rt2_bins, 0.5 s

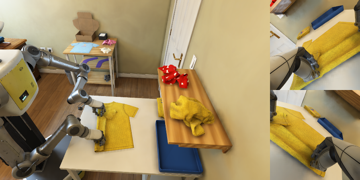R 519 -176 808, 0 -1 -100, 100 7 0, 8, tips 17 39 134, 24 63 136, 6 63 136, -11 63 132. L 505 52 808, 0 0 -100, -100 -6 0, 8, tips 17 -39 134, 25 -63 136, 6 -63 135, -11 -63 131. Base. Camera 683 -688 1697, 9 75 -65, 100 -9 4

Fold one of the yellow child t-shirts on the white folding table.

0 127 128 141 128 128 128 235 128 128 128 128 128 128 128 128 128 128 128 128 127 127 141 128 128 128 236 128 128 128 128 128 128 128 128 128 128 128 128 128 128 128
